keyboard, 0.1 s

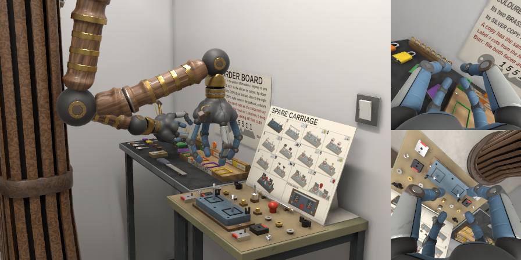R 59 414 1432, 0 100 0, -38 0 92, 78, tips 0 -49 179, 49 0 179, 0 48 179, -48 0 179. L -36 482 2088, 69 21 69, 37 -92 -9, 38, tips 0 29 179, 29 0 179, 0 -29 179, -29 0 179. Base. Camera 598, 0 23 97, 100 0 0

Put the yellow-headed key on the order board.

L> a5 f1 w4 k3 q3
